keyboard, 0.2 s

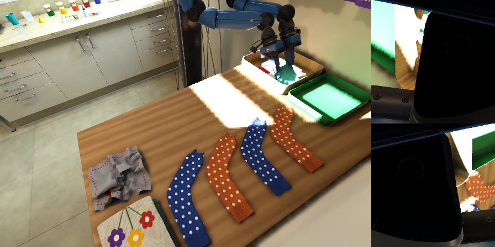R 398 525 741, 32 83 -46, 39 -56 -73, 2. L 480 525 785, 21 83 -52, -40 56 73, 2. Base. Camera 601, -7 77 63, 100 8 0

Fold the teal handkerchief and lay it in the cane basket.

R> x2 L> x2
